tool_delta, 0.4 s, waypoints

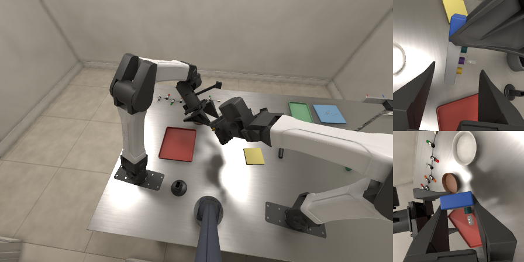R 127 497 402, -27 74 62, 53 65 -55, 41. L 72 511 415, 52 68 -51, -44 -30 -85, 72. Camera 635, 0 82 57, 100 0 0

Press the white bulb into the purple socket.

R500500500500500500495 L502505513496502494499
